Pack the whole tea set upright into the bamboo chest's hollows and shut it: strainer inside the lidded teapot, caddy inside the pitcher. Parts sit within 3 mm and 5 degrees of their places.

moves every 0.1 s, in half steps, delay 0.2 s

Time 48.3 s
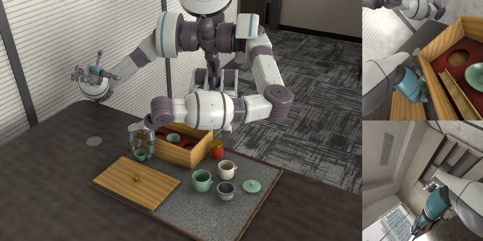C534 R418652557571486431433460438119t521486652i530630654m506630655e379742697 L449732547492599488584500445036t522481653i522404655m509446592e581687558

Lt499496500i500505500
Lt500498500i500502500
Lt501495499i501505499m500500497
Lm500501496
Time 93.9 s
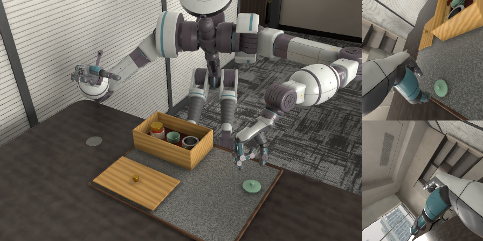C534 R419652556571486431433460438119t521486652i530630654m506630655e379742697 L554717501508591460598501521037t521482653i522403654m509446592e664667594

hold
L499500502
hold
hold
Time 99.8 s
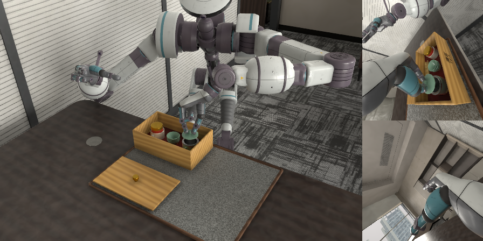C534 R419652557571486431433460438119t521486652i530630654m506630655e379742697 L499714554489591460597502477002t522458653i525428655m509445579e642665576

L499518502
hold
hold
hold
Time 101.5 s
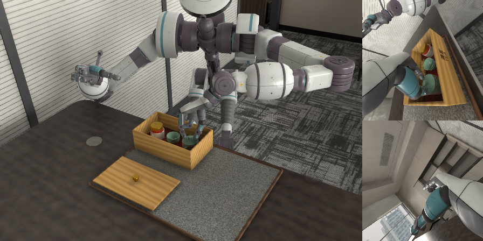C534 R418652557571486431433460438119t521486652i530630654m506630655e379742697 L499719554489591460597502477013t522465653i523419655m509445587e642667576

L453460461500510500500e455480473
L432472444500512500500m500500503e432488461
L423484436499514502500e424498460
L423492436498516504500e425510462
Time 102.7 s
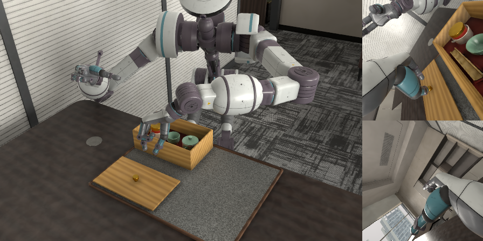C534 R419652556571486431433460438119t521486652i530630654m506630655e379742697 L458712521475590464587505450012t522465653i523419655m509445592e595671558

L466532471497508501500e454524496
L485524485e477518499
L496510494e494508500
L498500499499500502500
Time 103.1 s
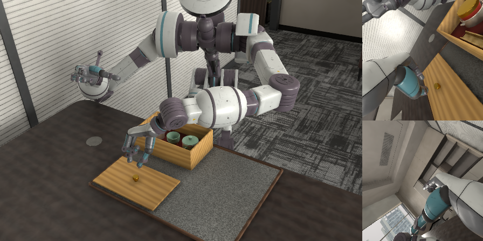C534 R418652556571486431433460438119t521486652i530630654m506630655e379742697 L448718512472590466582505443012t522464653i523419655m509445592e584676557

hold
hold
L500516500t499504500i499496500
L500534500t500507500i499494500
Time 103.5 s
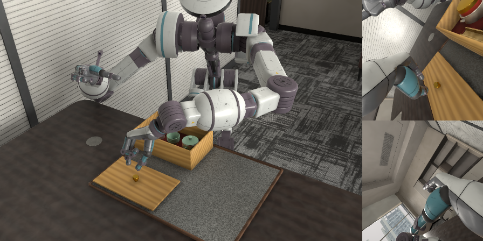C534 R418652557571486431433460438119t521486652i530630654m506630655e379742697 L447718512471589466582505443012t522464653i523419655m509445592e584677557

L501542498t500506500i499494500e499520502
L501540498e500512500
L500536500
L499534502
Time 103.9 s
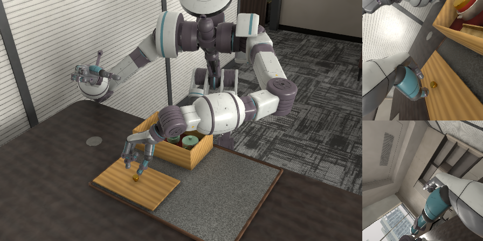C534 R418652557571486431433460438119t521486652i530630654m506630655e379742697 L447725512471589466582505443021t521471653i522413655m509445592e584680558

L500528500
L500524500
L500514500
hold
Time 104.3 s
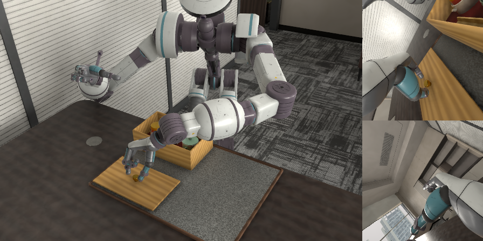C534 R418652557571486431433460438119t521486652i530630654m506630655e379742697 L447732512471589466582505443022t521471653i522413655m509445592e584684558

hold
Lt500497500i500502500
Lt500494500i501505500
Li501505500
Lt500495500i501505500
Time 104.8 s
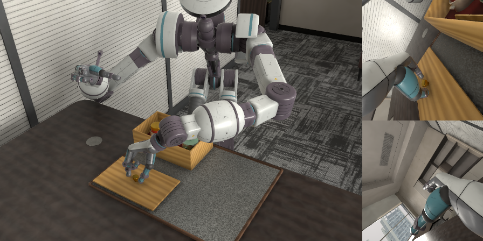C534 R418652557571486431433460438119t521486652i530630654m506630655e379742697 L447733512471589466582505443020t521470653i522413655m509445592e584684558

Lt500496500i500505500
Lt500496500i500505500
Lt500501500i501505500
Li501505500
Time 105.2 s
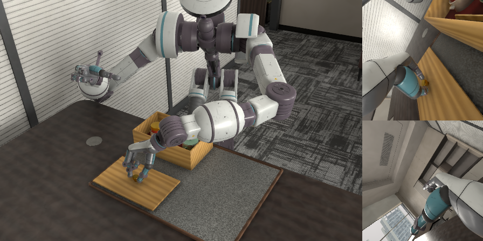C534 R418652557571486431433460438119t521486652i530630654m506630655e379742697 L447733512471589466582505443011t522464653i523420655m509445592e584684558

Li501505500
Lt500495499i500504499
Lt501488498i501508497m500500497
Lt501488497i501509496m500501496
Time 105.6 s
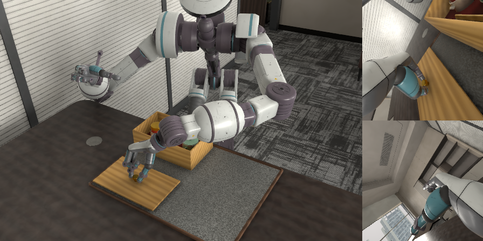C534 R418652557571486431433460438119t521486652i530630654m506630655e379742697 L447733512471589466582505443010t521465653i524425655m509445592e584684558

L500496500t501488497i502510497
L500480500i502511497m500500496
L501458503t501488497i502512496m500500496
L505438509t501487497i502513496m500500496e508464497
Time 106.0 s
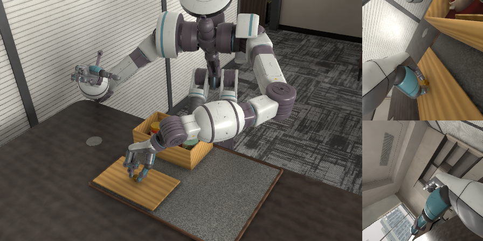C534 R418652557571486431433460438119t521486652i530630654m506630655e379742697 L447733512471589466582505443006t522462653i524425654m509446589e584684558

L510430517i501505498m500500496e516456498
L519426527t500495498i500504499m500500496e527454498
L528430537t499506502i498492503m499500509
L534438549t499503503i499494504
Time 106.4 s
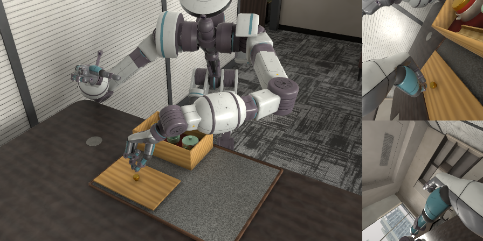C534 R418652557571486431433460438119t521486652i530630654m506630655e379742697 L449719514471589466582505444000t522452651i526435651m509446583e587675558

L537446558i499496503
L537462558t500497501i500503501e548472509
L522480535t500494500i501506500
Lt500497499
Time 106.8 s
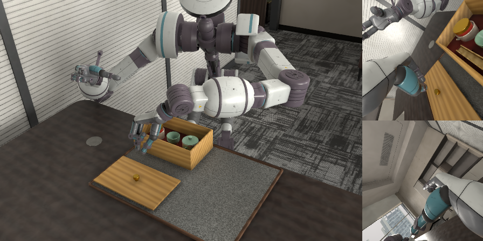C534 R418652557571486431433460438119t521486652i530630654m506630655e379742697 L456706526471589465582505444000t521455654i524429655m508446593e598669559

Lt501490497i502510496m500500498
Lt502484495i503517494m501501496
L500500500t502482494i503517493
Lt501491497i501509497m500500496
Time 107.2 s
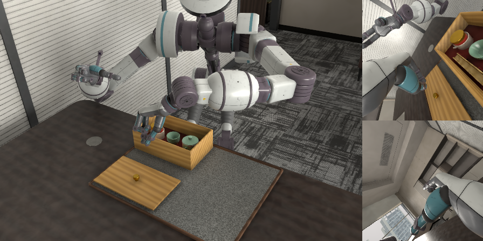C534 R418652556571486431433460438119t521486652i530630654m506630655e379742697 L458705528471589466582505444000t521450653i525435655m508446592e599668559

L499496497t500495498i500505498
L494488489t500506499i499495500m500500501
L484496476t500519500i497479501m500500505
L470526457t500523500i497478500m500500505
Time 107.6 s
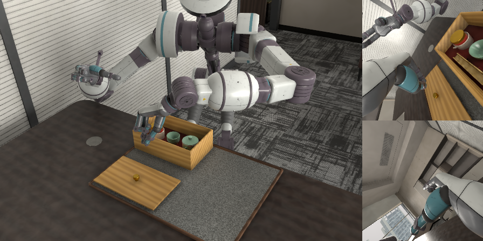C534 R419652557571486431433460438119t521486652i530630654m506630655e379742697 L458704528471589466582505444000t521450653i525434655m508446587e599668559

L465554444e449528492
L463564442t500508500e448530494
L470558453498500499500
L480544470
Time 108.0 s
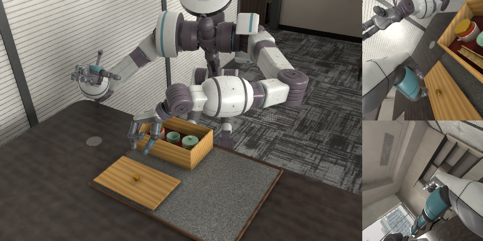C534 R418652557571486431433460438119t521486652i530630654m506630655e379742697 L451711518471590466582505443022t521472652i523413655m509446592e588673558

L490528483t500499501
L497512492
L498502499
hold
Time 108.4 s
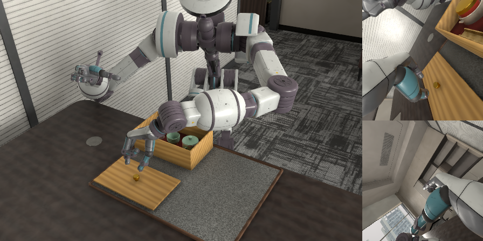C534 R418652557571486431433460438119t521486652i530630654m506630655e379742697 L448719512471590466582505443023t521472653i522412655m509446592e584677558

hold
L502520501
L504540502
L504552502e506524502
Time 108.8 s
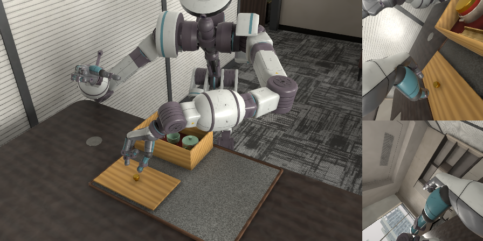C534 R418652557571486431433460438119t521486652i530630654m506630655e379742697 L447719512471589466582505443023t521472654i522412655m509446592e584678558

L502550501e503522503
L499542502e501520503
L499530502e499514502
L500516500
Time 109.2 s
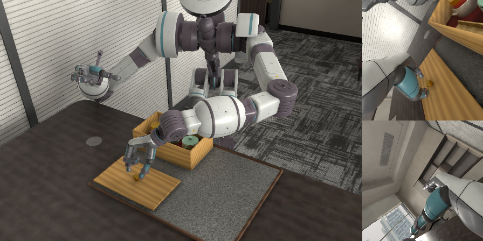C534 R418652557571486431433460438119t521486652i530630654m506630655e379742697 L448730512471589466582505443023t521472654i522412655m509446592e584683558

hold
hold
hold
Lt500496500i500503500
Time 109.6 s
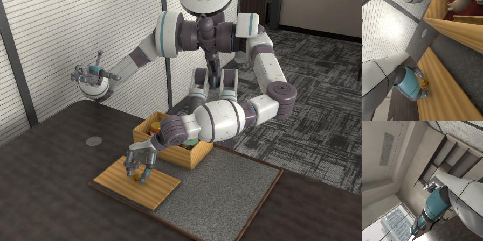C534 R418652557571486431433460438119t521486652i530630654m506630655e379742697 L448733513471589466582505443023t521472654i522412655m509446592e584684558

Lt500494500i500505500
Lt500494500
Lt500495500i500505500
Lt500495500i501505500
Lt500495500i501505500
